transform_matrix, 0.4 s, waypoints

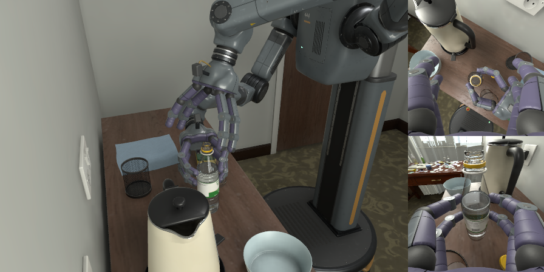R 627 313 116, 9 95 -30, 100 -9 0, 51, tips 22 -35 175, 22 35 176, -22 36 176, -22 -37 176. L 648 330 257, 43 25 -87, 50 -87 0, 151, tips 22 86 176, 22 -87 176, -22 -87 176, -22 86 176. Camera 831 1007 640, -24 -84 -49, -96 29 -3
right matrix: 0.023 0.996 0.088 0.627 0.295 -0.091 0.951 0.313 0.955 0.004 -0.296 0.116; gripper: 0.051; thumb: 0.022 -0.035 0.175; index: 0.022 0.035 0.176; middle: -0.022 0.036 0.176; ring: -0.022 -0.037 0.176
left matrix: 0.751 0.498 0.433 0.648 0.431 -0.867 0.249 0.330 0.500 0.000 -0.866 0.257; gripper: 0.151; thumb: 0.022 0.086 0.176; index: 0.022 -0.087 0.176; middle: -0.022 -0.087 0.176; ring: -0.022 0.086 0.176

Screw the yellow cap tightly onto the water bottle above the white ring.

right matrix: 0.023 0.996 0.088 0.627 0.295 -0.091 0.951 0.314 0.955 0.004 -0.296 0.116; gripper: 0.057; thumb: 0.022 -0.039 0.176; index: 0.022 0.039 0.176; middle: -0.022 0.040 0.176; ring: -0.022 -0.041 0.176
left gripper: 0.120; thumb: 0.022 0.070 0.176; index: 0.022 -0.066 0.176; middle: -0.022 -0.066 0.176; ring: -0.022 0.066 0.176
